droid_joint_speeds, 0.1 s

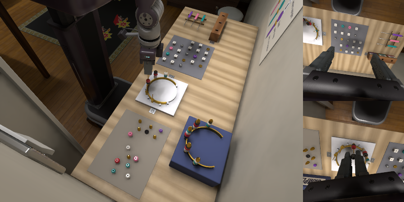R joints -9 9 80 83 0 8 -11, 313 -149 892, -1 0 -100, -35 94 0, 14. L joints -10 22 5 133 1 20 9, 345 137 1062, 0 0 -100, 0 100 0, 94. Torso joints 831. Base. Camera 518 -566 1398, -22 49 -84, 90 44 3

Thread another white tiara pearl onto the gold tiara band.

[0.00, 0.03, 0.01, -0.02, 0.01, -0.02, -0.01, 0.92, 0.00, -0.01, 0.00, 0.01, 0.00, -0.01, 0.00, 0.00, 0.000, 0.000, 0.000, 0.00]
